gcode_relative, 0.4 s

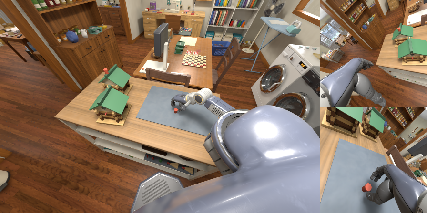R 445 -351 70, 7 2 -100, 97 23 7, 37, tips 15 20 125, 24 72 125, 6 73 125, -10 40 66, -21 39 59. L 465 305 428, 0 0 -100, -100 0 0, 96, tips 15 12 123, 21 -106 124, 4 -106 125, -13 -107 122, -28 -104 102. Base. Head -28 51. Camera 100 -36 646, 55 -30 -78, -47 -88 0

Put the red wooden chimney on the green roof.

T1 G91 G1 X-0.1 Y-0.1 Z-7.7 A0.2 B0.1 C0.0 S37.3
